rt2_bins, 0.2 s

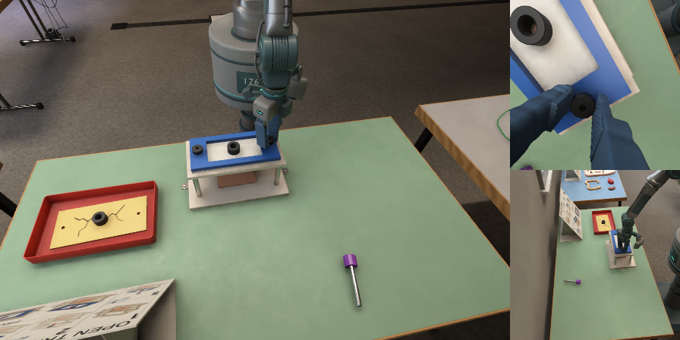R 506 18 156, 0 0 -100, -74 67 0, 28. Base. Camera 1069 -74 695, -64 5 -77, 7 100 1

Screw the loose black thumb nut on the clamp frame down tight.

0 132 131 128 129 128 37 255 128 128 128
